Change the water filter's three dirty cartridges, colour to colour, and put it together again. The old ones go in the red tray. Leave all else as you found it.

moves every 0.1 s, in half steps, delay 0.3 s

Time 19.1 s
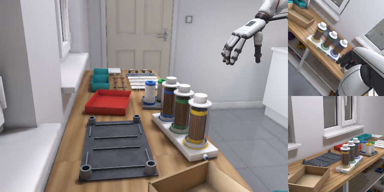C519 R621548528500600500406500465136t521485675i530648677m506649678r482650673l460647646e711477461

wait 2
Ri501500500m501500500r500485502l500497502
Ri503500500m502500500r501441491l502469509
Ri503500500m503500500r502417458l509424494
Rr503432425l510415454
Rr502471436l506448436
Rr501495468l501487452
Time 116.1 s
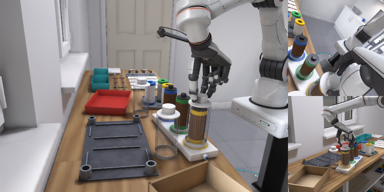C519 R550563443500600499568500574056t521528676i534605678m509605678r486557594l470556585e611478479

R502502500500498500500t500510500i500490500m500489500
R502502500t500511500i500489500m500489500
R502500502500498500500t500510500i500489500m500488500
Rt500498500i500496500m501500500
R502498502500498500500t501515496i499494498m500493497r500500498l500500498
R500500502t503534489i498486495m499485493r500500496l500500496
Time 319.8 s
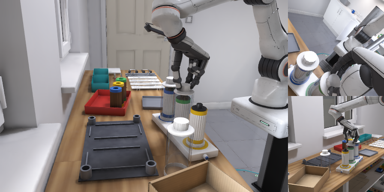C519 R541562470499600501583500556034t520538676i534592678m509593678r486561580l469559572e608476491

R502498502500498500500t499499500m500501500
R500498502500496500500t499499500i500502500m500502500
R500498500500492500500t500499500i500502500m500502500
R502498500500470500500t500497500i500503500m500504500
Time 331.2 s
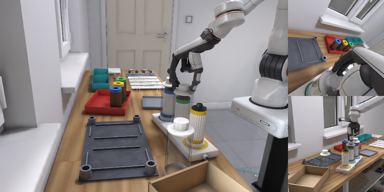C519 R541563470501600501421501562056t521528677i533605678m509605678r486557594l470555584e646462508

R502498502496450502500
R500498502498454502500
R500498502498456500500
R500498502498460500500
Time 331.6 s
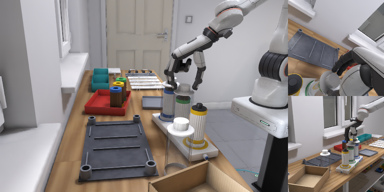C519 R541563470501600501401501511056t521528677i533605678m509605678r486557594l470555585e659462516

R498498502496464500500
R500498500496464500500
R500498500498464500500
R500498502498464500500
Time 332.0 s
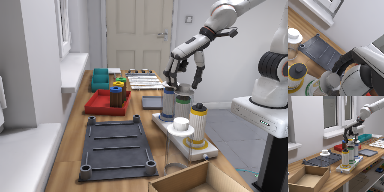C519 R542563470500600501402501478056t521528677i533605678m509605678r486557594l470555585e663462517

R498498502498464500500
R498498500498462498500
R500498500498460498500
R500498500496458500500
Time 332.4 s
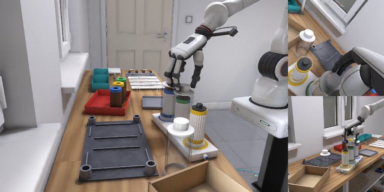C519 R541563470500600501412500453056t521528677i533605678m509605678r486557594l470555585e662462515

R500498500496458498500
R498496500498452498500
R498498502498444498500
R500500502498438498500
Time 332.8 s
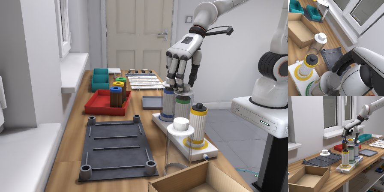C519 R541563470499600501431500428056t521528677i533605678m509605678r486557594l470555585e657462513

R500500502500428498500
R500498500500414498500
R500498500500406496500
R500500502500402496500
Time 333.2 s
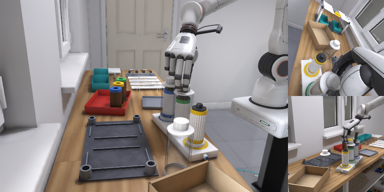C519 R541563470499600501468500405056t521528677i533605678m509605678r486557594l470555585e646462511

R500500502500406496500
R500500502500418496500
R500500500502442496500
R500500500504472496500
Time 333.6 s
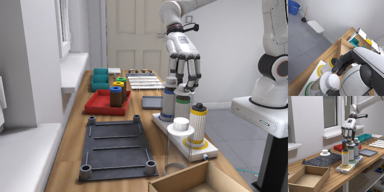C519 R541562470498600500529501404056t521528677i533605678m509605678r486557594l470555585e626465510

hold
hold
R504502504500502498500t500503500i500497500m500497500
R504504504t500508500i500491500m500491500
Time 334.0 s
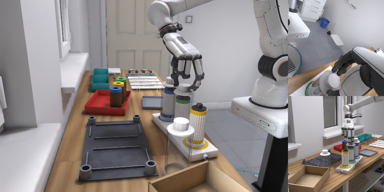C519 R541562470499600500568501427056t521528677i533605678m509605678r486557594l470555585e614470506

R504502504500502500500t500512500i500487500m500487500
Rt500512500i500486500m500487500
R502498500500502500500t500502500i500487499m500495499
R502500502500506500500t502517495i499492497m499491496r500500498l501500498
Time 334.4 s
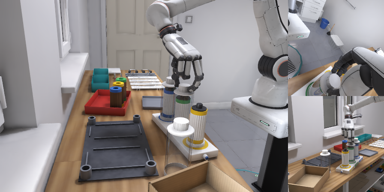C519 R541563470500600500567500426044t521533677i533599679m509599679r486557594l470555585e613470506

R500500502500526500500t504536488i497485494m499484492r500500496l501500496
R500500502500552500500t506550480i496479491m499478489r500500496
R502498502500574502500t505543484i497480493m499479491r500500496l501501496
R502498502500586502500t505546481i496478492m499477490r500500496l501501496
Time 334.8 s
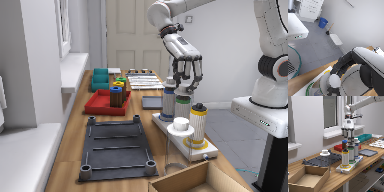C519 R542563470500600500563500423036t521536677i534592679m509594678r486557593l470555583e614470506

R502498502500592502500r500501496
R502498502500594502500r500501496l500501497
R502498502500588504500i497477492r500501496l500501497
R502498502500580504500
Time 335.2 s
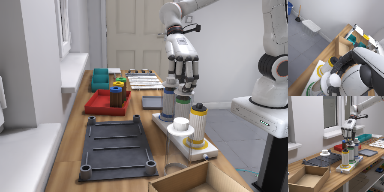C519 R541564470502600501512500401034t521538676i534593678m509594678r486557587l470556578e626465510

R502498502500572504500r500501496l500501497
R502498502502560504500
R502500502502552502500
R502500504502550502500r499502499l500501499
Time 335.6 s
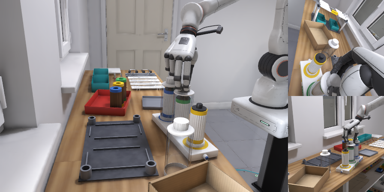C519 R541563470502600499450500413034t521538676i535592678m509594678r486558583l470558575e646462511

R502500504502544502500
R502500504502536502500
R502502504504534500500
R502502504504534500500
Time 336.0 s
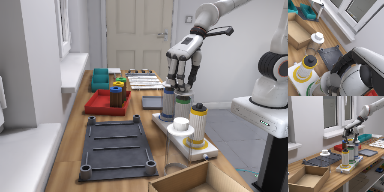C519 R541563470500600499420500440034t521539676i535593678m509595678r486560580l469559572e658462513

R502502504502536500500
R502502504502536500500
R502502504504534500500
R501504506504536498500
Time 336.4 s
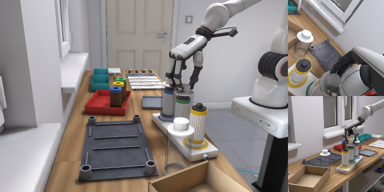C519 R541563470500600499407499463034t521539676i535593678m510595678r486560580l469559572e663462515

R501504506502536498500
R503504506502536500500
R503504506504542500500
R501504506504552498500
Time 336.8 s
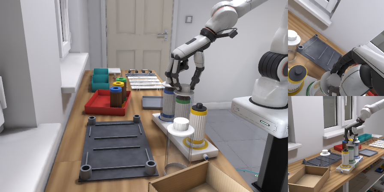C519 R541563470500600498401500489034t522539676i535593678m510595678r486560580l469559572e663463517

R501506506502558498500
R501506506502568500500
R503506506504582498500
R503508506504592498500
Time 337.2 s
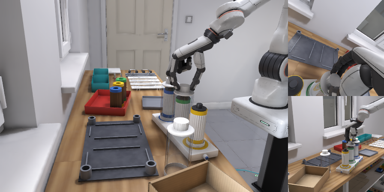C519 R541564469499600498403500523034t522539676i535593678m510594678r486560580l469559572e660462517

R503508506502594498500
R503510506502594498500
R503510506502596496500
R503512506502594496500
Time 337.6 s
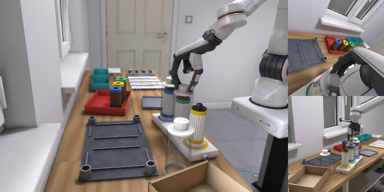C519 R541564469498600499434499575034t522538676i535592678m510594678r486560580l469559572e647462509

R505512506502594496500
R504510504502594496500
R504510504500596496500
R506510503500590496500
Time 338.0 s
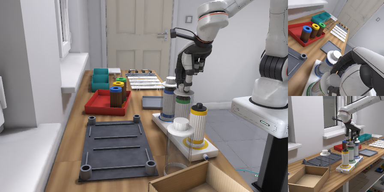C519 R541564470498600500499500600034t522538676i535592678m510594677r486560580l469559572e630466496

R506510501500578496500
R508510501500564496500t511546482i496480493r500501499
R508510499500550498500
R510508497498532498500t518546483m497475490
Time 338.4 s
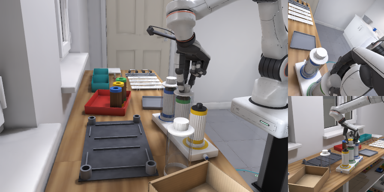C519 R541564470498600501561500579033t516538675i535590677m510595677r486560580l469559572e614473490

R510508495498518496500t522546483
R510508495
Rt525546482m498475489
Rt526546482
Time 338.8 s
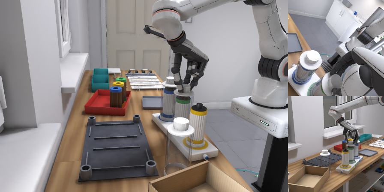C519 R540564471499600502582500558031t508539674i536588677m510595678r486561579l469559572e608476491

R508506497500504498500t516527493i497490497m499485495
R506502501502502500500t501503500i500499500m500498500
R504500504t500499500i500501500m500501500
Rt500499500i500502500m500502500
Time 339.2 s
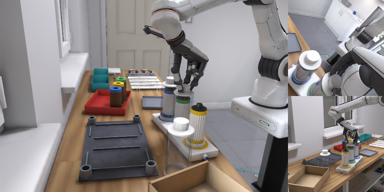C519 R540565471499600502582500558031t508539674i536588677m509595678r486561579l469559572e607476491

R502500502t501500500i500502500m500502500
Rt501499500i500503500m500503500
R502488502t506494501i499509501m500507500r500498503l500499502
R502466502498502498500t511488501i499515501m500512500r500497509l501497508
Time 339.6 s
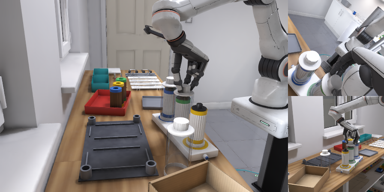C519 R541565471499600502582499557036t507535675i536590677m509597678r486561579l469559572e608476491

R500454502496490498500t512488501i499514501r500499507l501498505
R500460502498464500500t507495501i499509500m500504500r500499504l502497505
R502472500500442500500r500500503l501498504
R502480496500432500500i499501500r500501504
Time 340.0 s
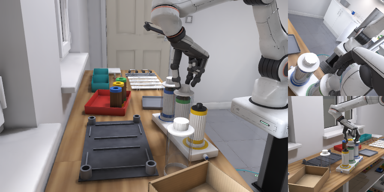C519 R541560471500600501582499557057t516527676i535602678m509607678r486558586l469557577e608476491

R498484482502428500500t501501500r500500503
R494490460502428500500r500500503l500500502
R491496443502430500500
R490498435500430502500r500499502l500501502
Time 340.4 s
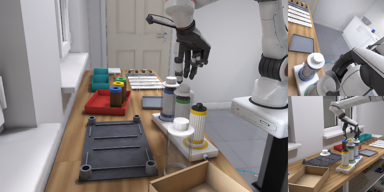C519 R540554470500600500550500587063t521524677i534608678m509609678r486559590l470555582e615472491

R490498429498428502500
R489498427498428502500r500499501
R487498427498428502500
R487498427498428502500
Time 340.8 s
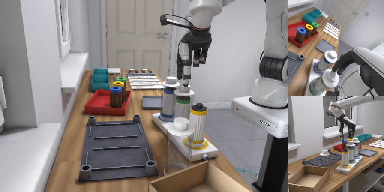C519 R538554458500600501499499600063t521524677i534608678m509609678r486558593l469555584e622470489

R488498429498428500500
R488498429496428500500
R488498429496430502500
R487498427496430502500
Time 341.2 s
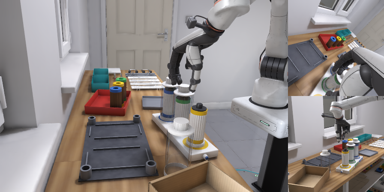C519 R535554441500600502447499585063t521524676i534608678m509609678r486557594l469555584e627468488

R489498427496428502500
R488498429496428500500
R488502431496432500500
R488514435494436501500
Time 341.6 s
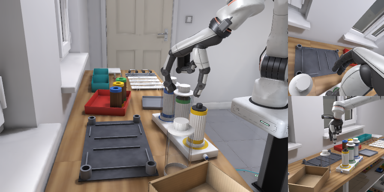C519 R532554425500600501411499546063t521524676i534608678m509609678r486557594l469555584e631467489

R492528451494448501500
R494542476494472503500
R497540494496490502500
R500522500
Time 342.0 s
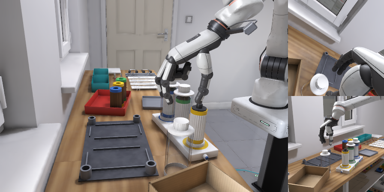C519 R530555412500600501400500503063t521524676i534608678m509609678r486557594l469555584e631467490

R502504502
hold
hold
hold
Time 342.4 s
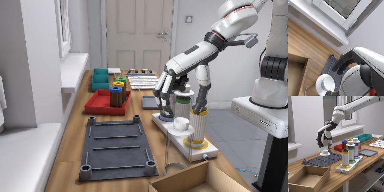C519 R529563408500600500401500489063t521524676i534608678m509609678r486557594l469555584e630467489

hold
R498498504
hold
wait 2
R500516502t500501500m500499500
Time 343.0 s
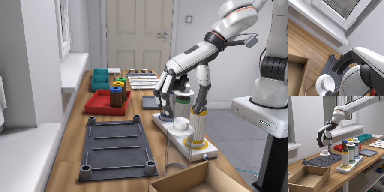C519 R529563408499600500401499490063t521524676i534608678m509609678r486557594l469555584e630467489

R500534500t501510499i500495499m499495499r500500498l501500499
R502542500t500502500i500498500m500498500r499500500l501500500
R502534500t500508499i500495500m500495499r500500499l500500499
R502518500500500500500t499498500i500500501m500500501r500500501l500500501
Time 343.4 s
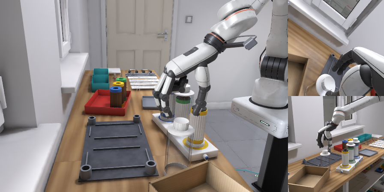C519 R529565408500600500401499490061t521525676i534608678m509608678r486557594l469555584e629467489

hold
Rt500496501i500502500m500501500
R500498504
Rt500502501i500495500m500496500
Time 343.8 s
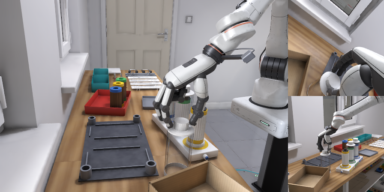C519 R529571407500600500401500490051t521532676i534603678m509604678r486557593l470555584e627469487

R500498502500498500500t500508500i500489500m500491500
R502498502t500513500i500487500m500488500
Rt500513500i500487500m500488500
Rt500499500i500494500m500488500
R500500504t502517495i498491497m500493497r500500498l501500498
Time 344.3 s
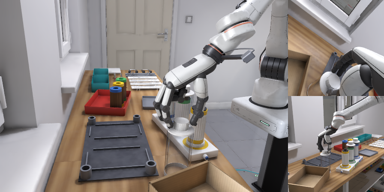C519 R529571407500600500401500489048t521531677i534599678m509600678r486557594l470555585e627469487

Rt504537488i497485494m499487493r500500496l501500496
R502502502t505547483i497483493m499485491r500500496
R502500502500502500500t504543485i497480493r500500496l501501496
Rt505544484i497477493m499480492r500500496l501501496
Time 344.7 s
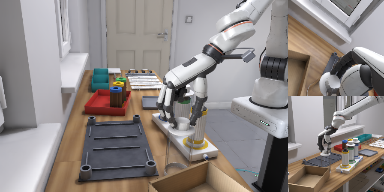C519 R529571407500600500401500489036t521533677i534591679m509591679r486557593l470555584e627469487

R500496504t505546483i497476492m499478491r500501496
R500476504t506547482i496475492r500501496l500501497
R500448502498498500500t506549480i496475491m499477490r500501496l500501497
R500418500498486500500r499501496l500501497
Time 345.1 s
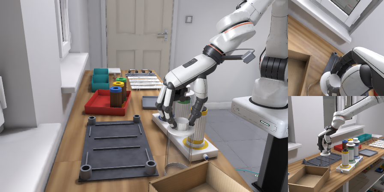C519 R529571407500600500401500490034t521537676i534592678m509593678r486557588l470556579e627469486

R500402502500474500500i496474491r499501497l500501497
R500396504500462498500
R502396502500454498500t506548481r500502498l500501498
R502396502498452500500
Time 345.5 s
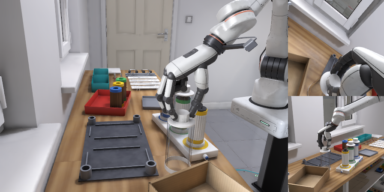C519 R529562407500600500401500485033t521538676i535592678m508593678r486558583l470558575e630467489

R502396502498450500500
R503402508498448498500r499502499
R505412514498448498500
R510424519498446498500
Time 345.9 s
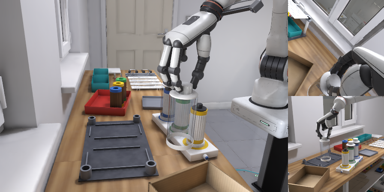C519 R529541407500600500410500455033t521538676i535592678m508593678r486560580l469559572e633465496

R519442528500442498500
R523460538498440498500
R528476548498438498500
R531486555498438496500
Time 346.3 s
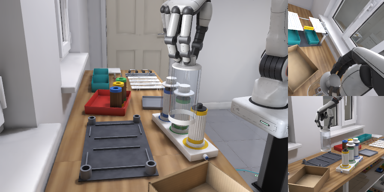C519 R530522409500600500435500424033t521538676i535592678m508593678r485561579l469559572e632465498

R535494559500434496500
R538498563502430496500
R540500563502430496500
R538500565502430496500
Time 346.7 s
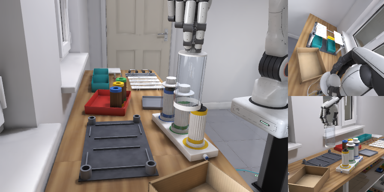C519 R536517418499600500475499403033t521538676i535592678m508593678r485561579l469559572e630465501

R538498563502432496500
R535498559503434494500
R530508549503444494500
R523522536503460494500
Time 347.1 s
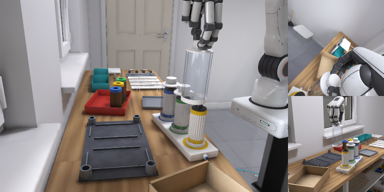C519 R543517432498600499528500404033t521538676i535592678m508593678r485561579l469559572e626466502

R516522523506478495500
R507512511506492495500
hold
R502500502
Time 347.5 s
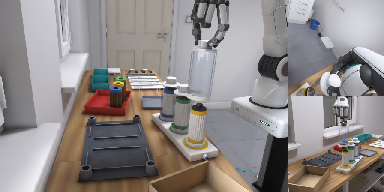C519 R549518442498600498564500423033t521538676i535592678m508593678r485561579l469559572e622467501

hold
hold
hold
R504498502
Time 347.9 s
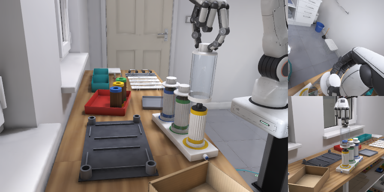C519 R550520443500600500567500425033t521538676i535592678m508593678r485561579l469559572e620468501

hold
hold
R502500502
R502514502500498500500
R504534502500496502500t507548481i495473491
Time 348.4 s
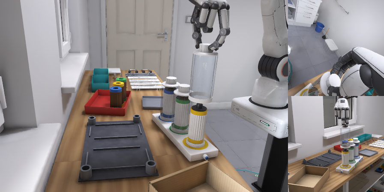C519 R551521443500600501566500425033t521538676i535592678m508593678r485561579l469559572e620468500

R504556502500488502500
R502570502498480500500
R500582500498476500500
R500584502500476500500
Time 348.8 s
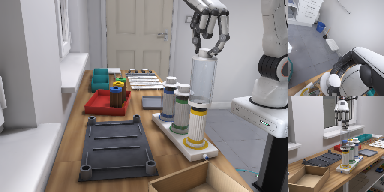C519 R551526443500600501568501427033t521538676i534592678m508593678r485561579l469559572e621468500

R502582502500482500500
R502580502500490500500
R504568502
R502550502
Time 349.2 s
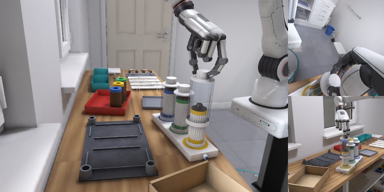C519 R551545443500600500580500440033t521538676i534592678m508593678r485561579l469559572e617470498

R502524502
hold
hold
hold
